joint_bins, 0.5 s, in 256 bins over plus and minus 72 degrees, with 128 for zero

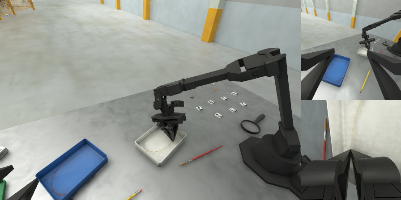R joints 40 32 89 17 87 105, 308 -184 22, -53 -7 -85, 79 33 -52, 0. L joints 51 -51 158 -9 -6 -166, 241 242 232, 61 -77 -20, -77 -63 8, 66. Camera 28 114 511, 68 -42 -60, -50 -87 5

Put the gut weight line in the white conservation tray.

128 129 127 128 128 128 0 128 128 128 128 128 128 255
